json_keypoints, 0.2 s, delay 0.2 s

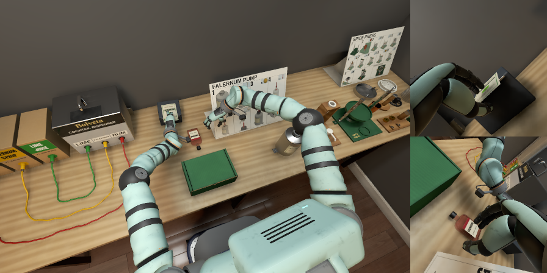R 586 -95 1017, -1 0 -100, 8 100 0, 35, tips 13 16 104, 18 64 105, 4 63 105. L 726 86 960, 65 -8 -76, -75 8 -66, 29, tips 12 -18 105, 18 -60 106, 3 -60 106. Base. Camera 119 149 1797, 47 -20 -86, -33 -94 5
{"right": {"points": [587.3, -95.1, 1137.4, 584.2, -123.0, 1017.5, 588.6, -68.0, 1017.3], "thumb": [12.9, 15.6, 104.2], "index": [17.7, 63.7, 105.0], "middle": [3.8, 63.1, 105.0]}, "left": {"points": [648.0, 94.8, 1050.3, 707.6, 87.8, 943.5, 744.6, 83.8, 975.8], "thumb": [12.3, -18.4, 104.6], "index": [17.5, -60.2, 105.5], "middle": [3.1, -60.3, 105.5]}, "base": [0.0, 0.0, 0.000]}

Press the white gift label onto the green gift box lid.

{"right": {"points": [587.5, -95.4, 1137.3, 584.4, -123.4, 1017.4, 588.8, -68.0, 1017.2], "thumb": [12.4, 15.2, 104.4], "index": [17.8, 64.1, 105.2], "middle": [3.8, 63.3, 105.0]}, "left": {"points": [648.3, 96.0, 1050.4, 710.6, 88.7, 945.9, 742.3, 85.3, 973.6], "thumb": [12.3, -24.4, 104.6], "index": [17.5, -54.2, 105.5], "middle": [3.1, -54.3, 105.5]}, "base": [-0.1, 0.0, 0.000]}
